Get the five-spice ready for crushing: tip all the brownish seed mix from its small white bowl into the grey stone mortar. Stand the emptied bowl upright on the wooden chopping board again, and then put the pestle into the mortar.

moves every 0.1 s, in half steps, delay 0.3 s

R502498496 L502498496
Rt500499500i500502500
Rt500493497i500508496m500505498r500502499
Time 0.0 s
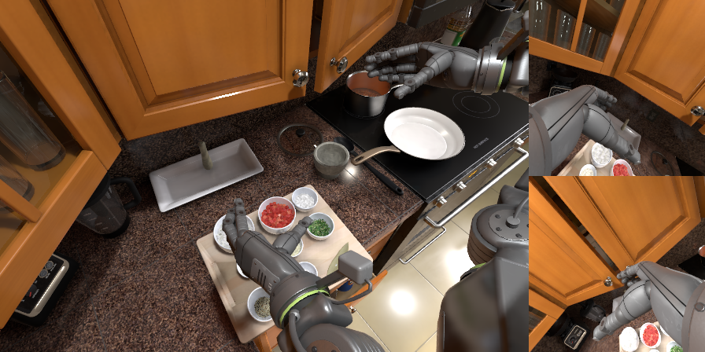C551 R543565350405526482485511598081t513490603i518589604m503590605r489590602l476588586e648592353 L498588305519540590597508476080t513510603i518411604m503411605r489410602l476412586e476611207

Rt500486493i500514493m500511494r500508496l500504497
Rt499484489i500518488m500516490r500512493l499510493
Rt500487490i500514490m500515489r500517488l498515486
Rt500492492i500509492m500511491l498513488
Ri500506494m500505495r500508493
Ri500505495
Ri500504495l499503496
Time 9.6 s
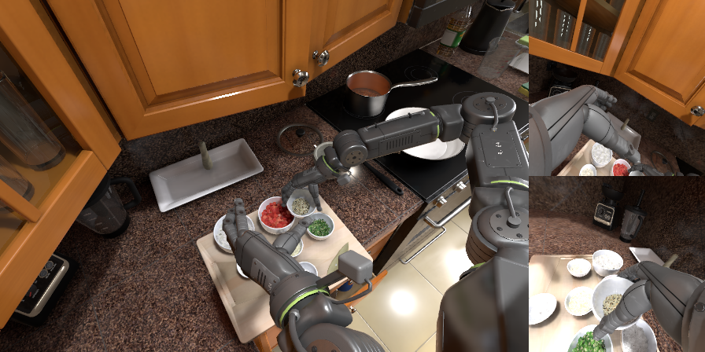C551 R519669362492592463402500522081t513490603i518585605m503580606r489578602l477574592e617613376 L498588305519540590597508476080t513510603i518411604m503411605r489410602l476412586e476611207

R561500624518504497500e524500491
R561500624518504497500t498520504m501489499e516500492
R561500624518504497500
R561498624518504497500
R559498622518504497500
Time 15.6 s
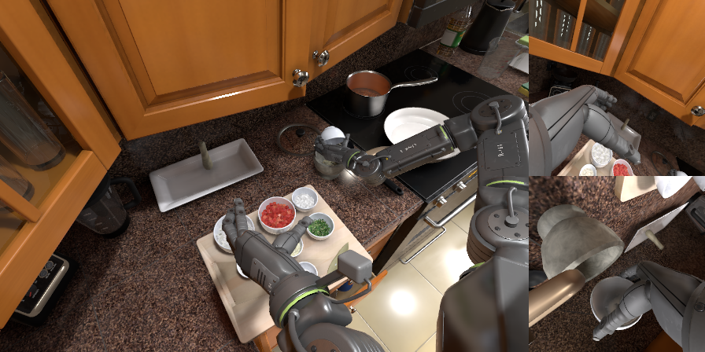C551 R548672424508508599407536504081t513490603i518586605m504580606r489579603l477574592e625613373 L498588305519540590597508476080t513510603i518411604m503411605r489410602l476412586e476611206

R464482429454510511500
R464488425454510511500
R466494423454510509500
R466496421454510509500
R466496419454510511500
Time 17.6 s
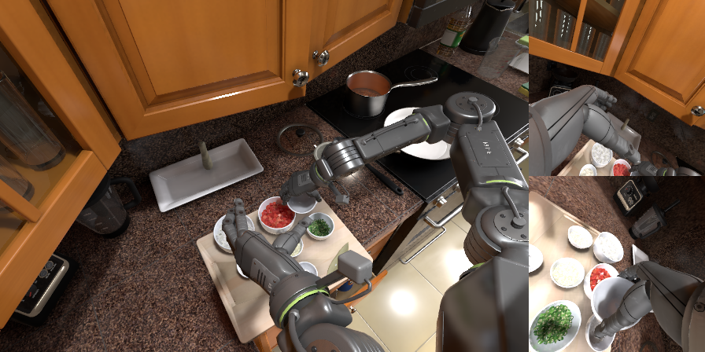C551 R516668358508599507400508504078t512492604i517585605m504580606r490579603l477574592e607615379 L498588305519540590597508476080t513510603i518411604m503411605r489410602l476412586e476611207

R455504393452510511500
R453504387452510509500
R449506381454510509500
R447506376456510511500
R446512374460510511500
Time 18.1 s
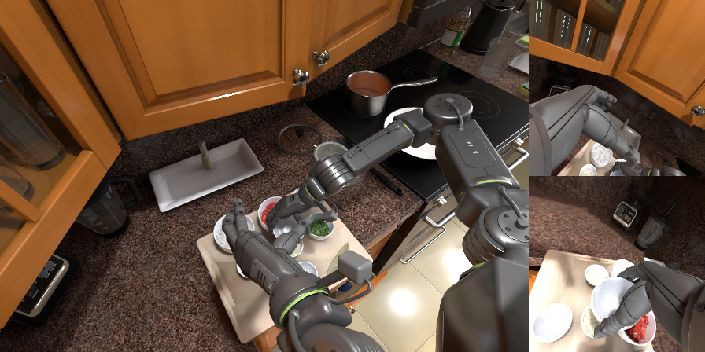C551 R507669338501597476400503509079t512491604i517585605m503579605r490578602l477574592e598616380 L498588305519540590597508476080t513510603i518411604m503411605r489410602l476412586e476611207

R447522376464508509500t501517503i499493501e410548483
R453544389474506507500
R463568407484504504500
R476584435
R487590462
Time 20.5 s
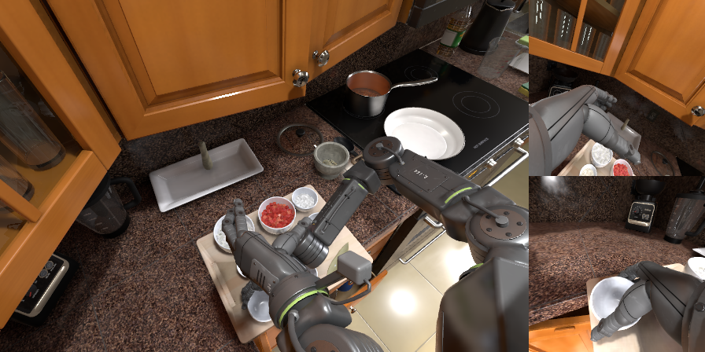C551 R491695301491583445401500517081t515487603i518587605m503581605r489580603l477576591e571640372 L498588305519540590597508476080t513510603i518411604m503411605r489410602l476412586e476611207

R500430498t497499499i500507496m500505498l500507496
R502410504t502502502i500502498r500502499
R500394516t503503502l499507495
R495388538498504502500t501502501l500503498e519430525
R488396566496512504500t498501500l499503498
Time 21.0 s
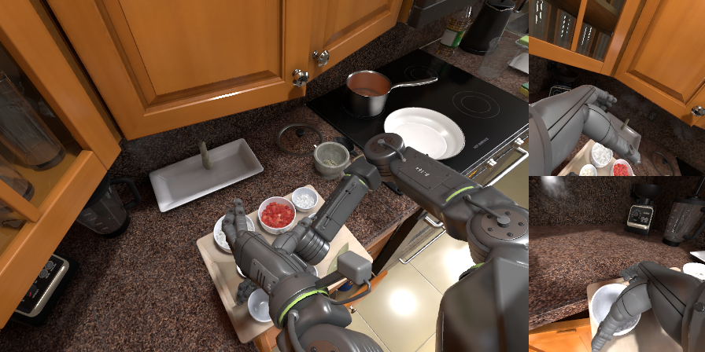C551 R491689301491583445401500517081t512480598i517596601m503596602r489595599l477588586e571637373 L498588305519540590597508476080t513510603i518411604m503411605r489410602l476412586e476611207

R483414590494522508500t499500500
R481434606492530512500l500501499
R481450610490536514500
R481460610490540516500
R483464604490544516500
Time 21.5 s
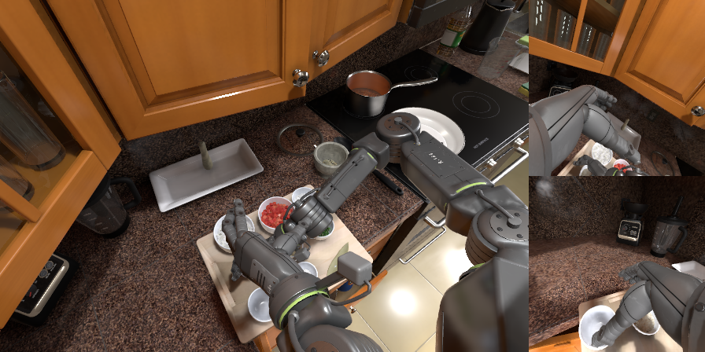C551 R489668311486582445403499523081t512483600i517594602m503596602r489596599l476593582e576625378 L498588305519540590597508476080t513510603i518411604m503411605r489410602l476412586e476611207

R483466600490544516500
R483466598490544516500
R481466598490544516500
R483466598488544516500
R483466598488544516500e514494500
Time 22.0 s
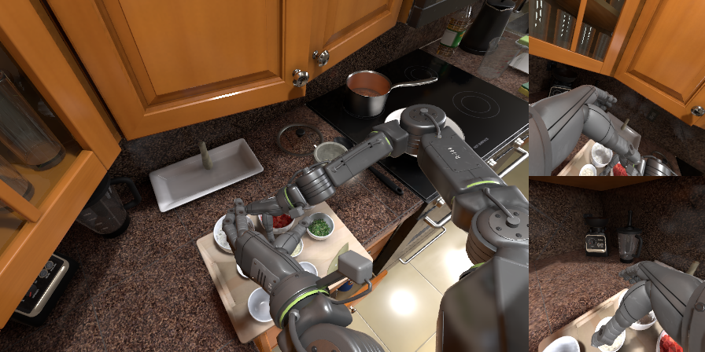C551 R484658334462575446413492549081t513483600i517594602m503596602r489596599l477594582e588622380 L498588305519540590597508476080t513510603i518411604m503411605r489410602l476412586e476611207

R483464596490544516500
R481464596490544516500
R481464596490544516500
R481468596490546516500
R481470596489546518500
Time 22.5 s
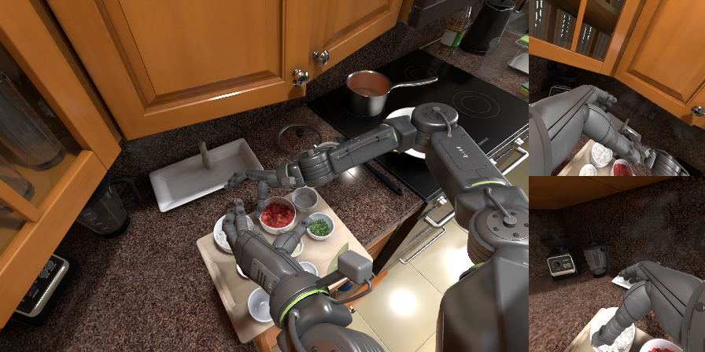C551 R479651355439565456434489575081t513483600i517594602m503596602r489596599l477594582e594621380 L498588305519540590597508476080t513510603i518411604m503411605r489410602l476412586e476611207

R481474596489546518500
R479478597490544516500
R479484597490544516500
R477490599490544516500e464512497
R479496599490544516500
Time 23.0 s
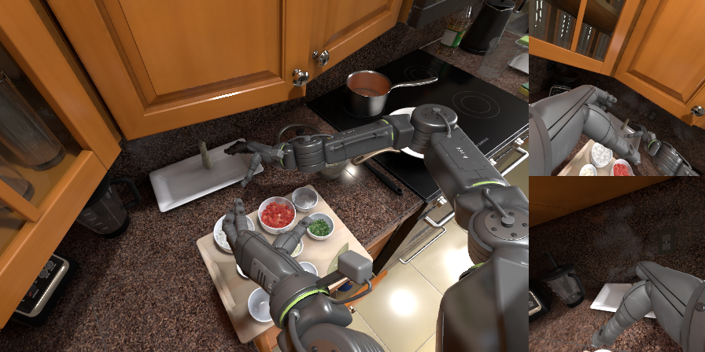C551 R474644377420554474463490592081t513483600i517594602m503596602r489596599l477594582e593623380 L498588305519540590597508476080t513510603i518411604m503411605r489410602l476412586e476611207

R477498603490544516500
R477502605490540514500
R477502605492534512500
R477500599494526508500
R482500588496518506500
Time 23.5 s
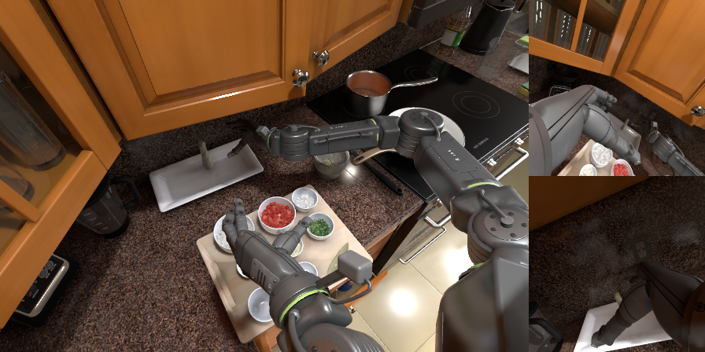C551 R469642399410543497494495600081t513483600i517594602m503596602r489596599l477594582e586625379 L498588305519540590597508476080t513510603i518411604m503411605r489410602l476412586e476611207

R484498574
R489498552
R493498528
hold
hold
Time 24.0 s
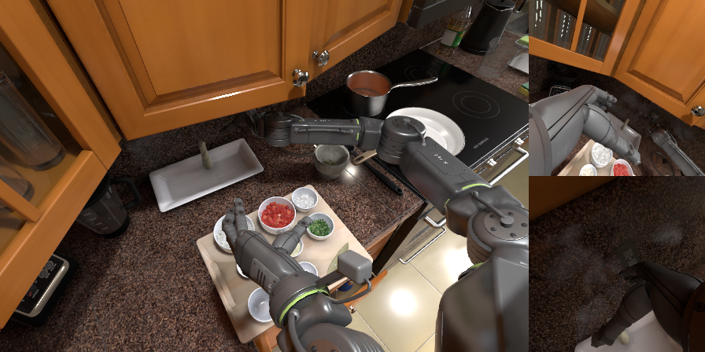C551 R465642421408537511512501599081t513483600i517594602m503596602r489596599l477594582e576628377 L498588305519540590597508476080t513510603i518411604m503411605r489410602l476412586e476611207

hold
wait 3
R500498494
hold
hold
hold
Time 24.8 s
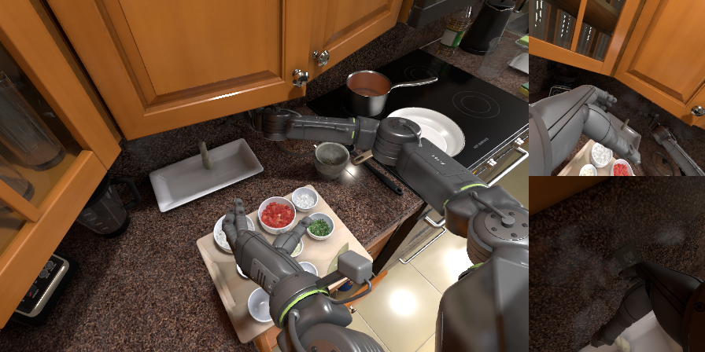C551 R464642425408537511512500599081t513483600i517594602m503596602r489596599l477594582e574628377 L498588305519540590597508476080t513510603i518411604m503411605r489410602l476412586e476611207

hold
R502504496 L502506496
R502518496e496514500 L502518496e500522500
R502534496e496532500 L502536496e500540500
R502552498e494550500 L502554496e500556500
R502564498e494562498 L500566498e500566498
R502562498e494560498 L500564498e500564498
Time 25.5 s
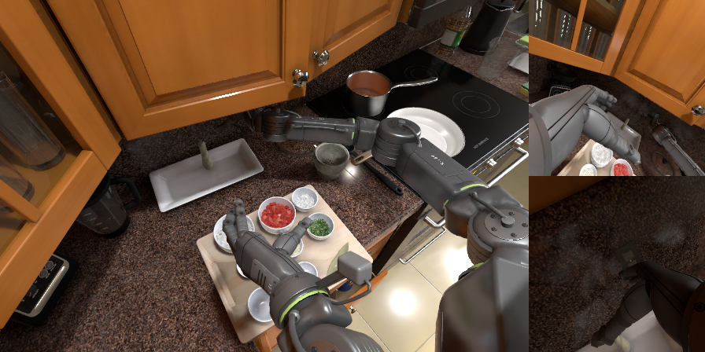C551 R464644424408537511512500599081t513483600i517594602m503596602r489596599l477594582e574630377 L499590305519540590597508476080t513510603i518411604m503411605r489410602l476412586e476614207

R502556496e494556498 L502558496e500558498
R502546496e494550498 L502548496e500550498
R502540496e494546498 L504540496e500544500
R502536496e494542500 L502538496e500542500
R502542498e494546500 L502544496e500548500
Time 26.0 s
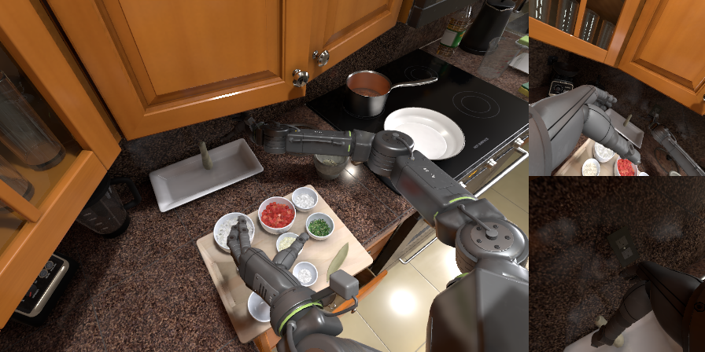C551 R464657425408537511512500599081t513483600i517594602m503596602r489596599l477594582e574642377 L498603305519540590597508476080t513510603i518411604m503411605r489410602l476412586e476626206

R502546498e494550500 L500548496e500552500
R502550498e494552500 L500550496e498552500
R500548496e494554498 L502550496e500554500
R502546496e494550500 L502546496e498550500
R502536496e496546500 L502538496e500544502
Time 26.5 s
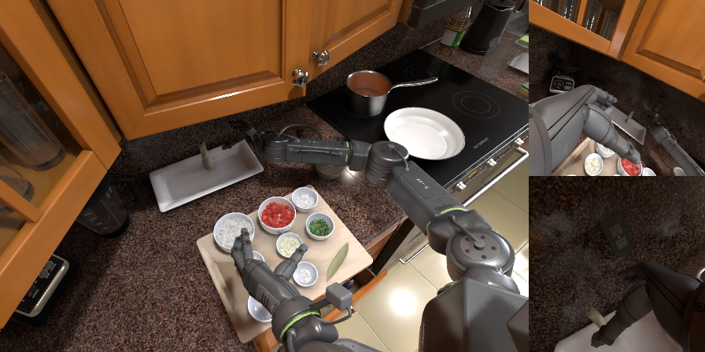C551 R464666425408537511512500599081t513483600i517594602m503596602r489596599l477594582e574652377 L498612305519540590597508476080t513510603i518411604m503411605r489410602l476412586e476636206

R502522496e498534500 L502522498
Re494518500
hold
L502500496
hold
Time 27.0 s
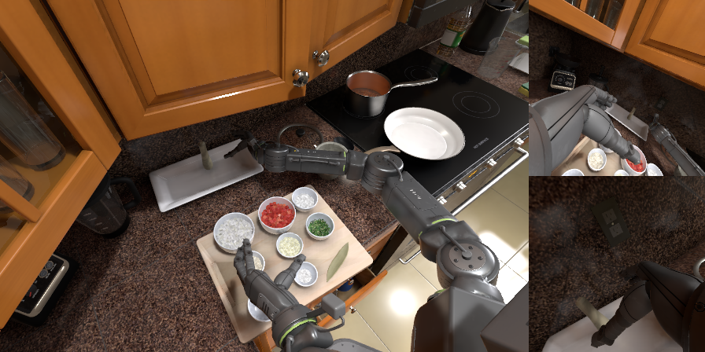C551 R464675424408537511512500599081t513483600i517594602m503596602r489596599l477594582e574659377 L498620305519540590597508476080t513510603i518411604m503411605r489410602l476412586e476643207

hold
R500498498
R496498498t500506503i500491504m500496503r500496502l500496503
R486500500t500511504i500485503m500491503r500491504l500492506
R474502501t500513504i500486502m500488503r500489503l500491506
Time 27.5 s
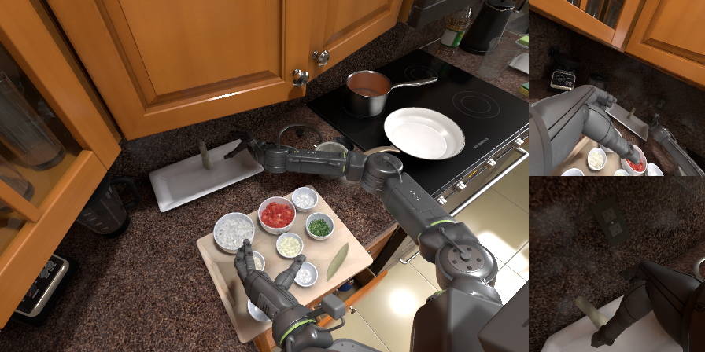C551 R464675424408537511512500599081t513483600i517594602m503596602r489596599l477594582e574660377 L498621305519540590597508476080t513510603i518411604m503411605r489410602l476412586e476644207

R462504503t500511502i500489500m500489501r500490502l500491505
R456506503t500505501i500489500m500490501r500489500l500493503
R452508503i500489500m500488500r500488500l500492504
R452508503i500496500m500488500r500488500l500492503
R452506503t500504500i500497500m500490500r500494500l501490502
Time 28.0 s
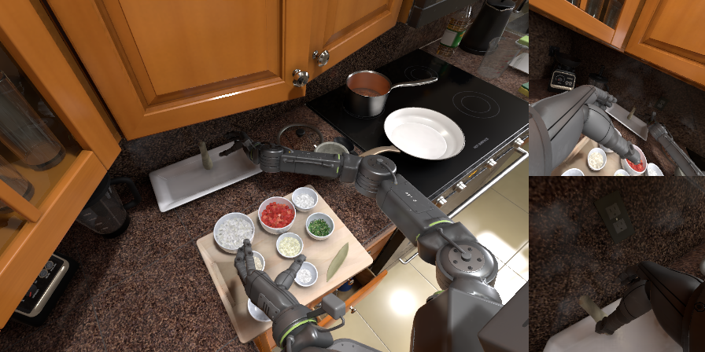C551 R459675425408537511512500599069t513497605i517576605m503582605r489583602l476582589e570660375 L498621305519540590597508476080t513510603i518411604m503411605r489410602l476412586e476644207

R454506503t500510500m500495500r500495500
R456508501t500510500m500497500r500496500l500496500
R460508501t500510500
R464508501t500501500i500497500m500498500
R470506501i501500500m500499500
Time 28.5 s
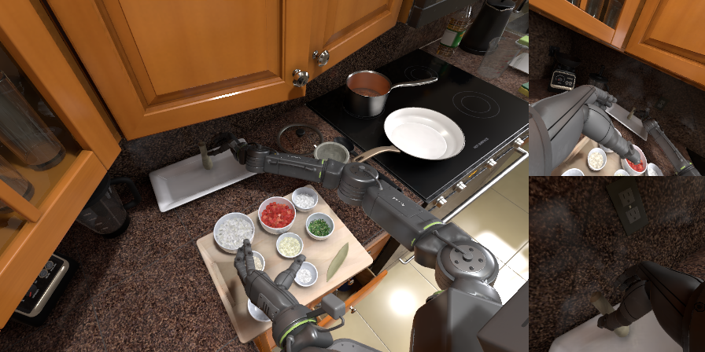C551 R448678427408537511512501599051t513504605i517567606m503568605r489569602l477569592e557661370 L498621305519540590597508476080t513510603i518411604m503411605r489410602l476412586e476644207

R476504499t500499500
R482502497t500509499i500497499m500498499
Rt500500499i500501500m500501500
R498498496t500501500i500501500m500501500
Rt500499500
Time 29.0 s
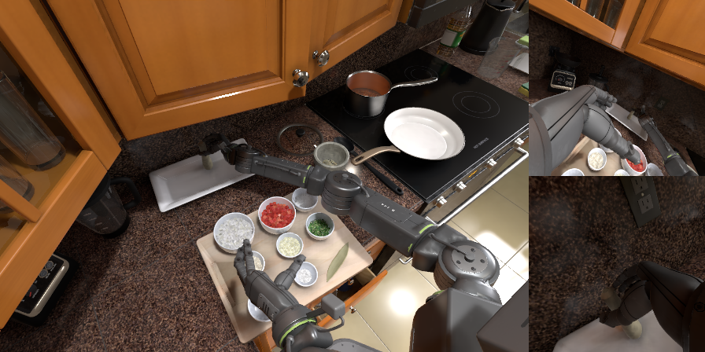C551 R441680427408537511512500599045t513508605i518566606m503566605r490567602l477569592e544660362 L498621305519540590597508476080t513510603i518411604m503411605r489410602l476412586e476644207

hold
Rt500501500
hold
hold
R506496494
R508496494
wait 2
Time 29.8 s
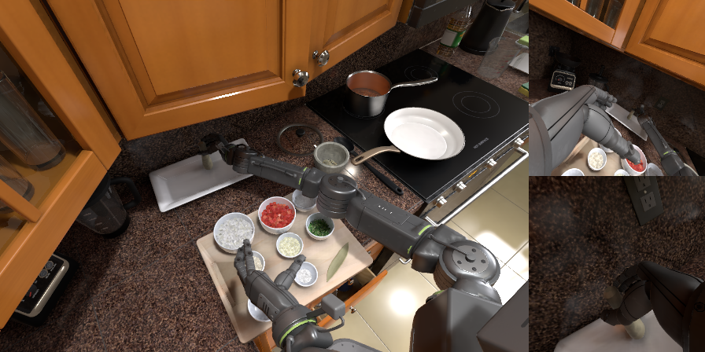C551 R440680428408537511512500599042t513512604i518566605m503567605r490567602l477569592e541659359 L498621305519540590597508476080t513510603i518411604m503411605r489410602l476412586e476644207

hold
R504498494502500498500t500502500i500498500m500499500r500498500
R506500492t500505500i500495500m500495500r500495500l500496500
Rr500495500
Rt500505500i500495500m500495500r500495500
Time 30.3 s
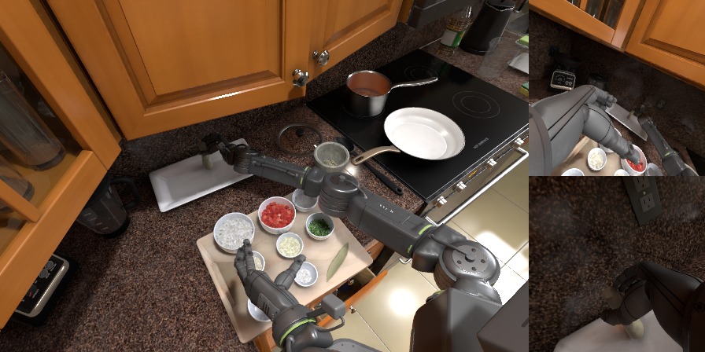C551 R440680427408537511512500599042t513512604i518566605m503567605r490567602l477569592e542659360 L498621305519540590597508476080t513510603i518411604m503411605r489410602l476412586e476644207

Rt500504500i500495500m500495500r500495500l500496500
Rt500504500i500495500m500495500r500495500
Rt500504500i500495500m500495500r500495500l500496500
Rt500504500i500495500m500495500r500495500l500496500
Rt500504500i500495500m500495500r500495500l500496500
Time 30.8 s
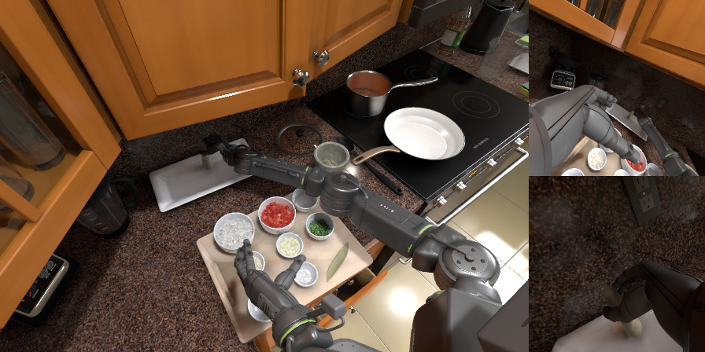C551 R441680427408538512512499599030t513518605i518560605m503560605r490560602l477564592e543660361 L498621305519540590597508476080t513510603i518411604m503411605r489410602l476412586e476644207

Rt499500500m501500500r500495500l500495500
Rt500508498i500496499m500499499r500496500l500492500
R502494496t501517495i499493497m500497498
R506484494t502522492i499490496m500495498r500497499
R510466490t502520493r500496498
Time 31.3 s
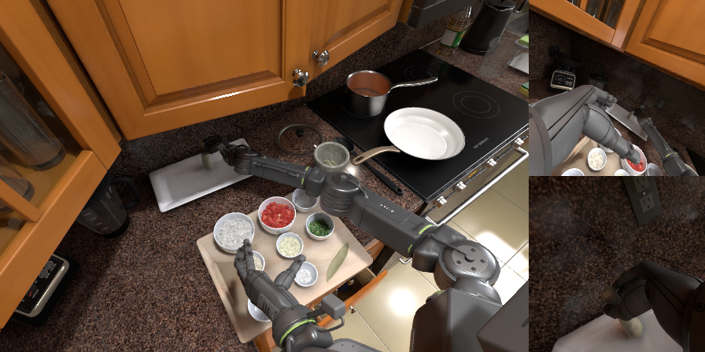C551 R441680427408538512512499599021t513520605i518554606m503555606r490552602l476557592e543660361 L498621305519540590597508476080t513510603i518411604m503411605r489410602l476412586e476644207

R516442486i500488496m500494498r501495498e533482529
R524420483r501497499e543472537
R541402479t501519494
R559394478
R585398478
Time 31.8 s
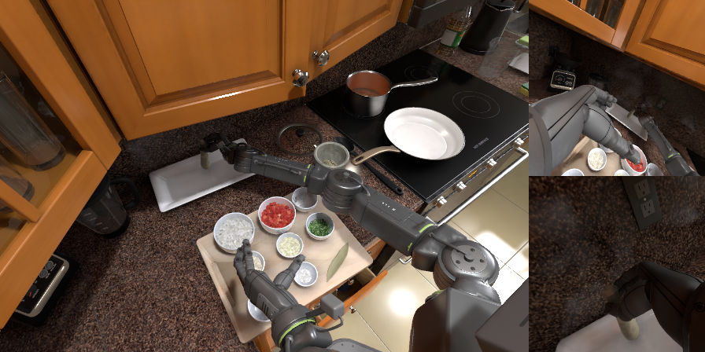C551 R441676426408538512513499599018t513524604i518554605m503555605r489550602l476551592e546659364 L498621305519540590597508476080t513510603i518411604m503411605r489410602l476412586e476644207

R609412481500496498500
R628438486500494496500e633478550
R640462490500492494500e639476542
R644482492500490490500
R646492494498488488500
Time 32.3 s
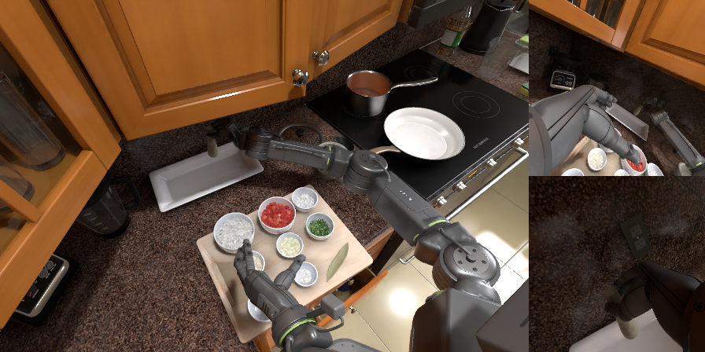C551 R454657423408538512513499599018t513523604i518554605m503554605r490550602l476551592e564653375 L498621305519540590597508476080t513510603i518411604m503411605r489410602l476412586e476644207

R646494494498488488500
R646496496500488488500
R648496496500486488500
R648496496500486488500
R648496496500488488500
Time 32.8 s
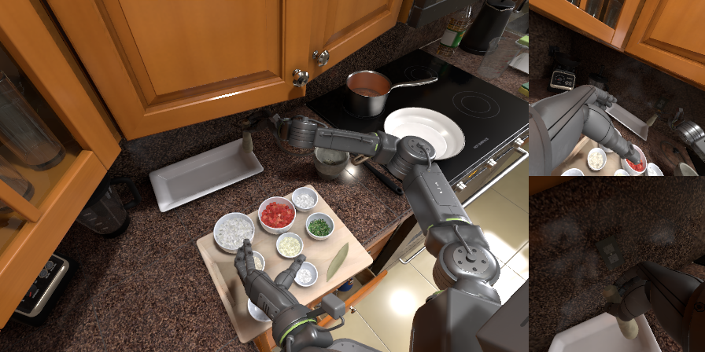C551 R484652421410544506507499600018t513523604i518554605m503554605r490550602l476551592e594648380 L498621305519540590597508476080t513510603i518411604m503411605r489410602l476412586e476644207

R646494496500488490500
R642494496500488490500
R638494496498488490500
R626496498500492492500e590470439
R614496497500494494500e578478440
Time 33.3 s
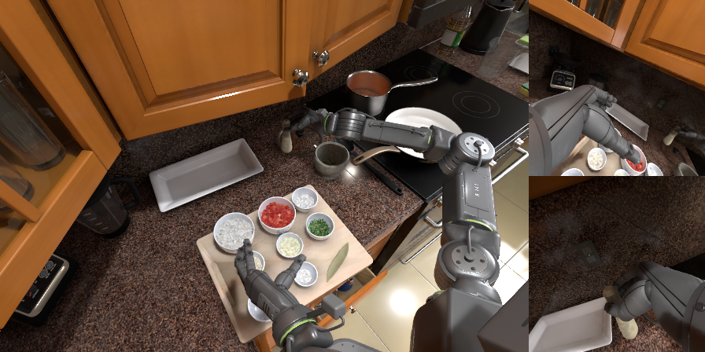C551 R514653421414551499498499600018t513523604i518554605m503554605r490550602l476551592e623641374 L499621305519540590597508476080t513510603i518411604m503411605r489410602l476412586e476644207

R596496497500496496500
R580496498
R552496497
hold
hold
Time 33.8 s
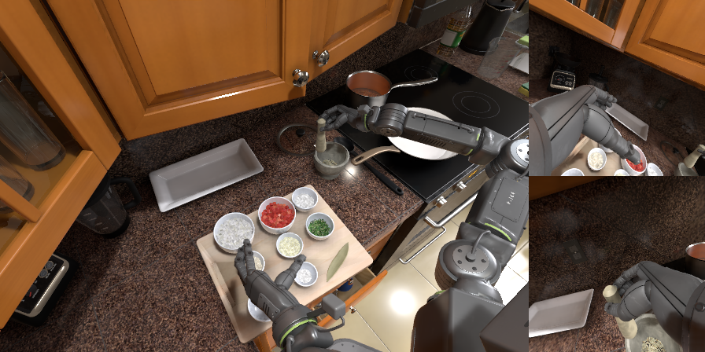C551 R540652420417556494492500600018t513523604i518554605m503554605r490550602l476551592e643635361 L499621305519540590597508476080t513510603i518411604m503411605r489410602l476412586e476644206

hold
hold
hold
hold
hold
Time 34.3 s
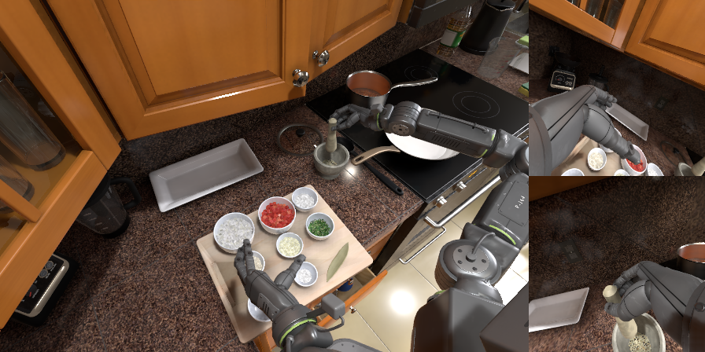C551 R546652420418556493492500600018t513523604i518554605m503555605r490550602l476551592e647634357 L498621305519540590597508476080t513510603i518411604m503411605r489410602l476412586e476644207

R500498498
R498498498
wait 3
R498512496502498492500
R492528496504498484500
R484544496509498474500
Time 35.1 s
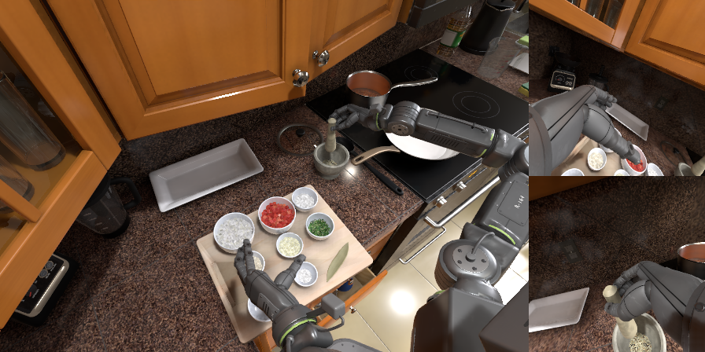C551 R546653420417556493492500600018t513523604i518554605m503555605r490550602l476551592e646634357 L498621305519540590597508476080t513510603i518411604m503411605r489410602l476412586e476644207

R478552495513496466500i499488496m501493498r500498499
R472558495513496462500
R470560495513496460500
R470560493509498462500
R472558493507500466500
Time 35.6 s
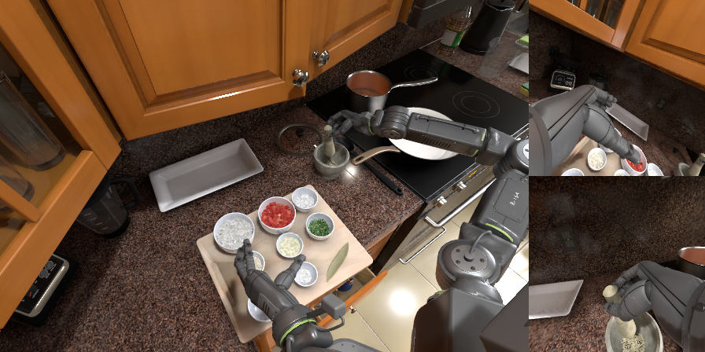C551 R543661420427568495490496599018t513523604i518554605m503555605r490550602l476551592e644633360 L498621305519540590597508476080t513510603i518411604m503411605r489410602l476412586e476644207

R478552493505500472500
R482546495503500476500
R490536496503500480500
R496530496502500484500
R502522496502500486500
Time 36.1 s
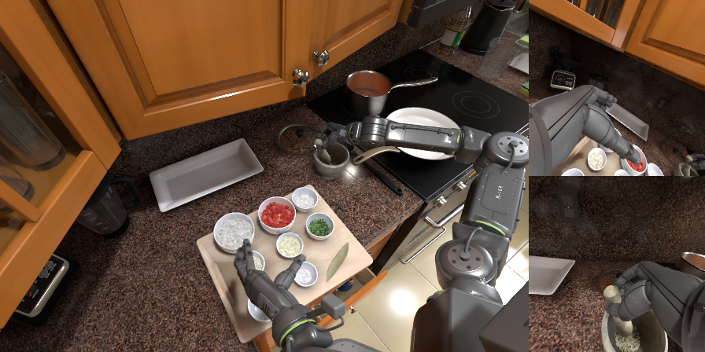C551 R537675420448585498487494599018t513524604i518554605m504555606r490549601l476551592e634635368 L498621305519540590597508476080t513510603i518411604m503411605r489410602l476412586e476644207

R504518496500500488500
Rt500519494m500493497r500499500
R504506498
hold
hold
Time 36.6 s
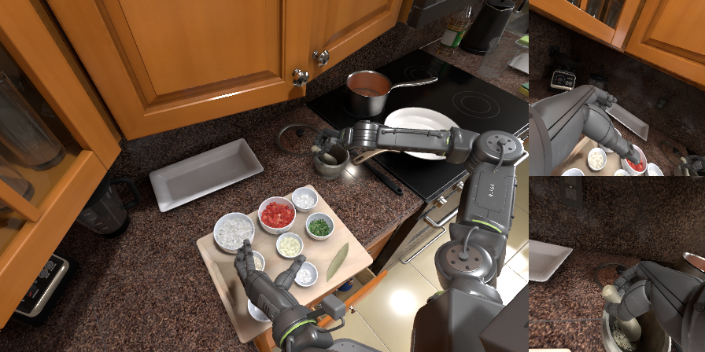C551 R537680420457590499486494599018t514523604i518554605m504554605r490550601l476551592e631636370 L498621305519540590597508476080t513510603i518411604m503411605r489410602l476412586e476644207

R502498498
hold
Rt499510498i499494499m500497499r500500501
R500498498t500501500i500500501m500499500r500500501
R500496498t500499500i500501500m500501500r500501500l500501500
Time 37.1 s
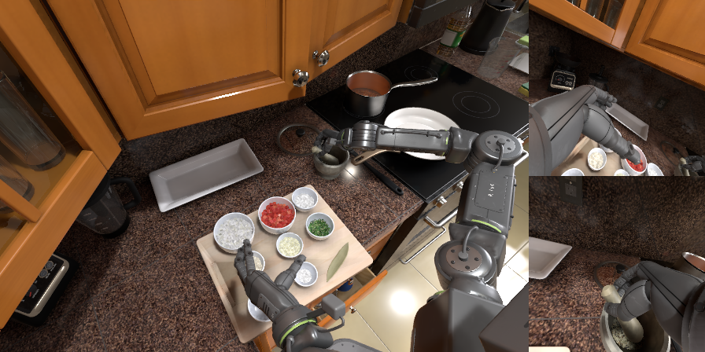C551 R538680420457590499486495599018t514523604i518554605m503554605r490550601l476551592e631636370 L499621305519540590597508476080t513510603i518411604m503411605r489410602l476412586e476644207

Rt500499499i500501499m500502499r500502500l500502500
Rt500499499i500502499m500502499r500503500l500503500
Rt500498500i500503500m500503500r500504500l500504500
R504490496t500492500i500509500m500508501r500511500l500509500
R508476498t499488501i500513500m500513501r500516500l500517500
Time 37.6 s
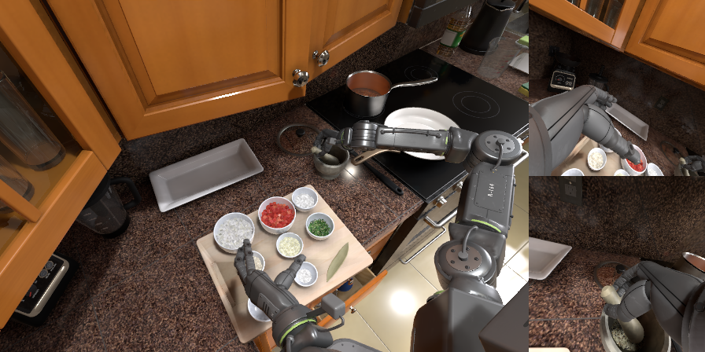C551 R537680420457590499486495599023t514521604i518556606m503556605r489551602l476552592e631636370 L498621305519540590597508476080t513510603i518411604m503411605r489410602l476412586e476644207

R514458498t499484500i500516499m500515500r500520500l499518500
R520438501498498504500t499483500i500517500m500517500r500515501l500518497
R522422501496498506500t500485500i500513501m500517500r500517500l501514495
R522412501494498508500t500490500r500512500e514498490
R516412498494496510500i500504500l500506497e510506494
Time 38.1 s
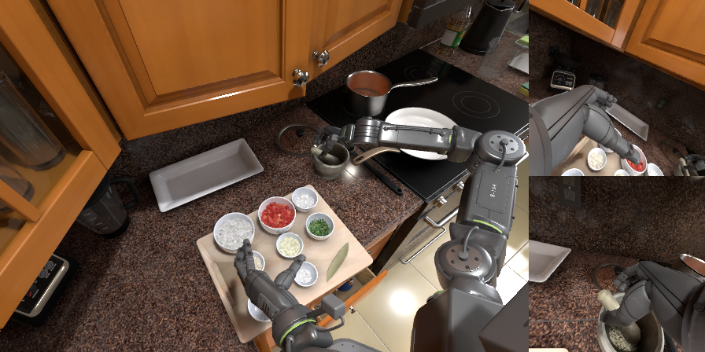C551 R539676420457590499486495599053t513506605i518573605m503571605r489572602l475573592e632635369 L498621305519540590597508476080t513510603i518411604m503411605r489410602l476412586e476644207

R512418498492496510500e504506498
R508430498
R506444498496498504500
R504460498
R502476498
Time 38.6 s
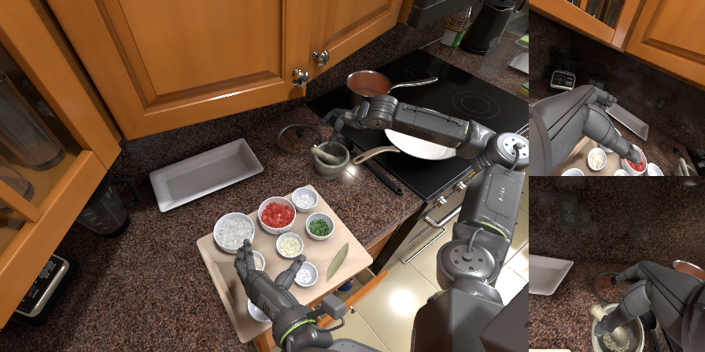C551 R542659420451587494484498599079t513493604i518584606m503586605r489586603l477582589e635635367 L499621305519540590597508476080t513510603i518411604m503411605r489410602l476412586e476644207

hold
hold
hold
hold
R502498496
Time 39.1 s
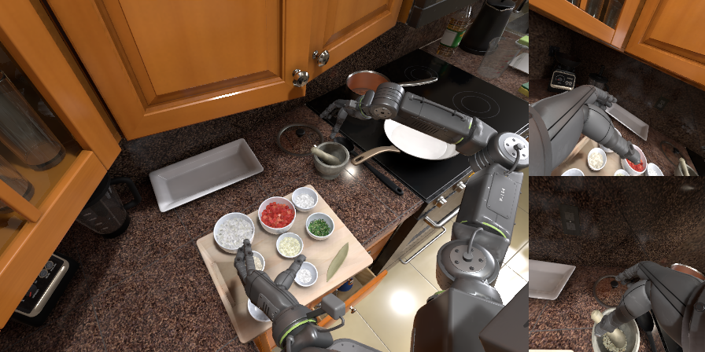C551 R542653421451587492484499599079t513493604i518584606m503586605r489586602l477583588e634635367 L498621305519540590597508476080t513510603i518411604m503411605r489410602l476412586e476644207

hold
hold
hold
hold
hold
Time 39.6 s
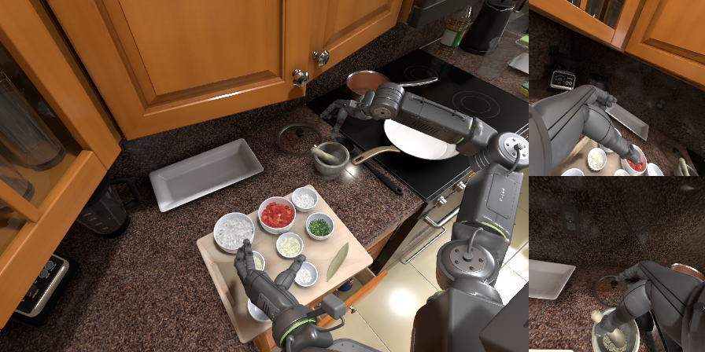C551 R543653420451587492484499599079t513493604i518584606m503586605r489586602l477583588e634635367 L499621305519540590597508476080t513510603i518411604m503411605r489410602l476412586e476644207

hold
hold
hold
hold
hold
